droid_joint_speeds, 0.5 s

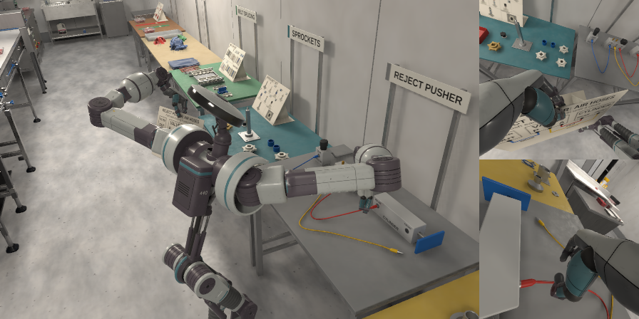R joints 125 51 -121 98 -78 102 9, 621 -377 79, 2 3 -100, -82 -57 -3, 18, tips 24 32 133, 26 85 135, 8 55 93. L joints 83 119 -58 100 134 -89 6, 321 643 362, -42 -57 -71, -86 1 50, 0, tips 23 -48 153, 33 -64 155, 6 -66 154. Torso joints 487. Base. Camera -732 -1092 1240, 55 66 -51, 74 -67 -6

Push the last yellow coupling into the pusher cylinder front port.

[0.08, 0.47, -0.08, 0.01, -0.06, 0.09, 0.02, 0.85, 0.000, 0.000, 0.000, 0.000, 0.000, 0.000, 0.000, 0.000, 0.000, 0.00, 0.00, 0.00, 0.00, 0.00, 0.00, 0.00, 1.00, 0.004, 0.000, 0.000, 0.000, -0.008, 0.004, 0.000, 0.005, -0.002, -0.001, 0.000, 0.000, 0.000]
